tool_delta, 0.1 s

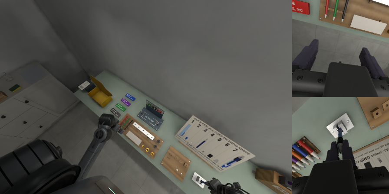R 405 817 -174, 0 100 0, -50 0 87, 13. L -222 758 167, 0 100 0, 84 0 -55, 94. Base. Camera 969, 0 86 50, 100 0 0

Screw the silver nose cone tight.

R500500500500500558487 L500500500 B500500500
